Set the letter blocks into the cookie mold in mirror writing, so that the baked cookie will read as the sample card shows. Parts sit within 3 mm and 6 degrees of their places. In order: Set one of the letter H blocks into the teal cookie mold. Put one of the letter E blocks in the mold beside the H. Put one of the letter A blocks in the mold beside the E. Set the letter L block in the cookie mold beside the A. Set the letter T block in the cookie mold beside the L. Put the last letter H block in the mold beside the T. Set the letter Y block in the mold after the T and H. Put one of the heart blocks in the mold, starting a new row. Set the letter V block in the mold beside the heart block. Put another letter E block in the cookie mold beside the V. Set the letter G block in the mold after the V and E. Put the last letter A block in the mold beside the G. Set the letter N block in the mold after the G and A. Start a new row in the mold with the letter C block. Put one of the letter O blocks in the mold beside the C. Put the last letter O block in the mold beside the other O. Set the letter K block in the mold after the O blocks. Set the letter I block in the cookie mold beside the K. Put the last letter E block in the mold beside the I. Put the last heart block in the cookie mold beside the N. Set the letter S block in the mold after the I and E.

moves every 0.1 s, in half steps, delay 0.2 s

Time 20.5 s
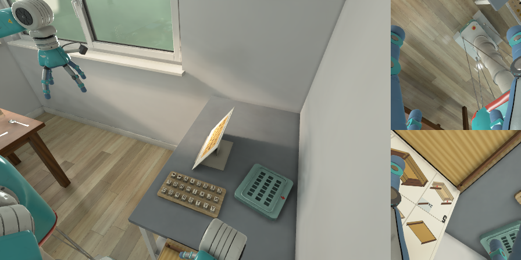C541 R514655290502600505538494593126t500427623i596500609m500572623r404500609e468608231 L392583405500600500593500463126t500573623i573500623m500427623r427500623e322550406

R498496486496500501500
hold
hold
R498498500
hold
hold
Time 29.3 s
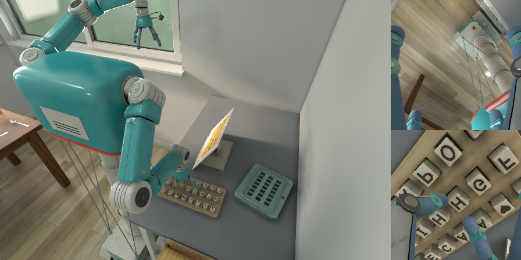C541 R483713397500600500539500592027t500480623i595500610m500520623r405500610e451638336 L439583517500600500592500462126t500573623i573500623m500427623r427500623e369550519

hold
R500512498
R502524498
R502520500
R500506500
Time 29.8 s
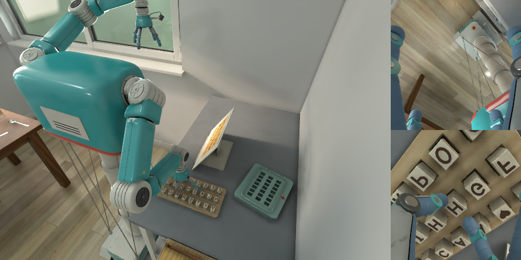C541 R483715398500600500539500592027t500480623i595500610m500520623r405500610e451639336 L439582517500600500592500462126t500573623i573500623m500427623r427500623e369550519

hold
hold
hold
Rt500504500i501500499m500495500r499500499
Rt500505500
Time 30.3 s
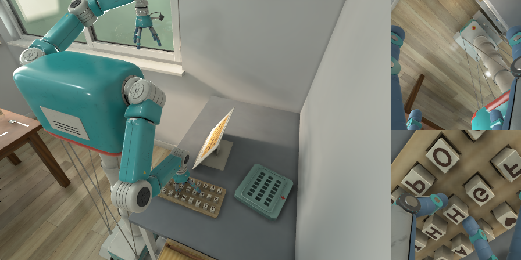C541 R483717398500600500539500592027t500480623i595500610m500520623r405500610e452640337 L439582517500600500592500462126t500573623i573500623m500427623r427500623e369550519

Rt500505500
Rt500501500m500497499
R500496500i501500499r499500499
R500482500m500497498
R502466498500504500500t500502499i500500499m500497499
